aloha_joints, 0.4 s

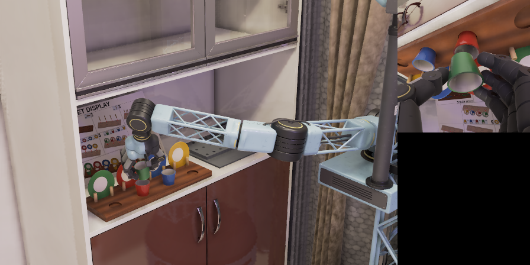R joints -90 81 -95 47 59 90 -25, 530 763 138, 42 -24 -88, 43 90 -4, 47, tips 0 -34 176, 30 29 177, 0 36 178, -30 29 177. Torso joints 463. Camera -949 1700 970, 72 -58 -37, -63 -77 -1
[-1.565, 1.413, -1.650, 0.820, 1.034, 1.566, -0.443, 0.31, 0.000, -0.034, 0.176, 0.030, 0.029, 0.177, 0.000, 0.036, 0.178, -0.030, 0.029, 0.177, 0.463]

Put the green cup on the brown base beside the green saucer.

[-1.420, 1.416, -1.549, 0.504, 1.120, 1.489, -0.284, 0.21, 0.000, -0.025, 0.174, 0.030, 0.027, 0.177, 0.000, 0.025, 0.176, -0.030, 0.027, 0.177, 0.463]
